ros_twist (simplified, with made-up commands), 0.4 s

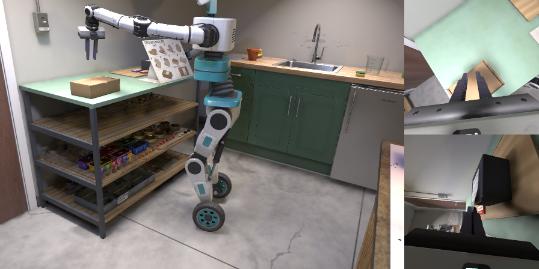R 544 -510 940, 77 62 -16, -13 -9 -99, 3. L 695 211 1043, 25 -24 -94, -71 -70 -1, 26. Base. Camera -240 1819 1307, 16 -92 -37, -98 -19 5

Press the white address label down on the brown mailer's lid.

right_twist: {linear: {x: 0.000, y: -0.001, z: 0.091}, angular: {x: 0.00, y: 0.00, z: 0.00}}
right_gripper: {position: 0.000}
left_twist: {linear: {x: 0.000, y: 0.000, z: 0.000}, angular: {x: 0.00, y: 0.00, z: 0.00}}
left_gripper: {position: 0.026}
cmd_vel: {linear: {x: 0.000, y: 0.000}, angular: {z: 0.000}}
